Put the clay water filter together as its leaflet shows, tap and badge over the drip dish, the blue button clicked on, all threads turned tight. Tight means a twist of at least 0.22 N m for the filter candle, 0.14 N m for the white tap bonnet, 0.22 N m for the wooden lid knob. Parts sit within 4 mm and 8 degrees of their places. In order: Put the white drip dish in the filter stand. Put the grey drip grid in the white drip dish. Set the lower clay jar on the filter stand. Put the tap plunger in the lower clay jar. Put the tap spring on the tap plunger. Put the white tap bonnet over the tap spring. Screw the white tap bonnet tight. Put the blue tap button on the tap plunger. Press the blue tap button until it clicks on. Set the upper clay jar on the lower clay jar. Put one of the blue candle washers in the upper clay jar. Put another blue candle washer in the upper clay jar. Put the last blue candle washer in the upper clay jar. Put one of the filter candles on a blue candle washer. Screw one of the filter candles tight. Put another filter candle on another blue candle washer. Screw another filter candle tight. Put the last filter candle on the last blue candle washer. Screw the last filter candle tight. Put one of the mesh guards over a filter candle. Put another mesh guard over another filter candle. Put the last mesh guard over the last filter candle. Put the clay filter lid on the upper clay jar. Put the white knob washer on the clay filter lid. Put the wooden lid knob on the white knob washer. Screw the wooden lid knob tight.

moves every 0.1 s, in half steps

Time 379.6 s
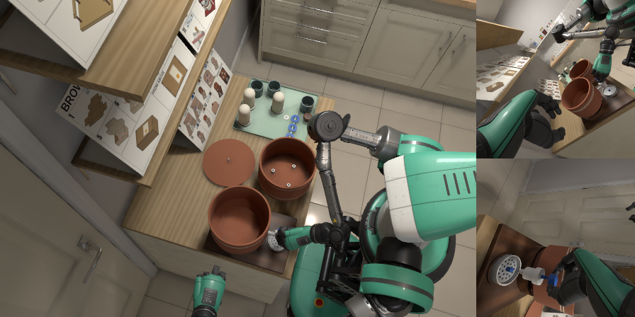C564 R535844351456568559420500440008t515531624i516563625m507545563r490543556l478541551e565771413 L481788299490595529473526407024t515473624i524434626m507434625r490459566l478461560e537802258

R499498499m499500500r499500500l501500500
Ri501493499r500500501l500500501
hold
R500500500
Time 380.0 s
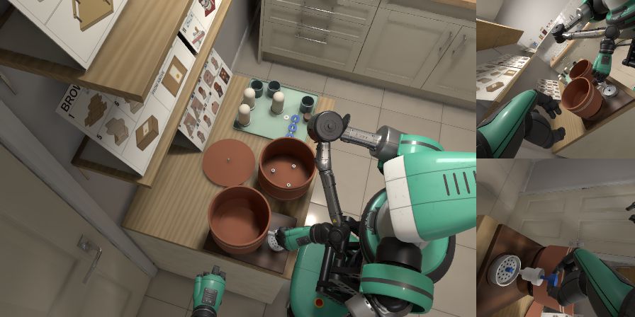C564 R535844351457568559420500440008t515531624i515564625m506545563r490543557l478541551e565771413 L481788299490595529473526407024t515473624i524434626m507434625r490459566l478461560e537802258

R500502500
hold
R500504500
hold
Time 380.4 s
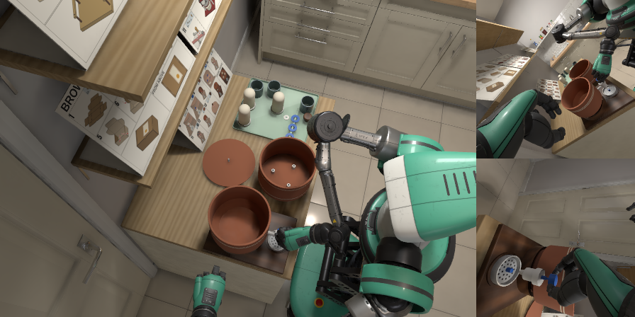C564 R535845350456568559420500440008t515531624i515564626m506545563r490543557l478542552e565772413 L481788299490595529473526407024t515473624i524434626m507434625r490459566l478461560e537802258

R500504500
hold
R501504501
R501504501
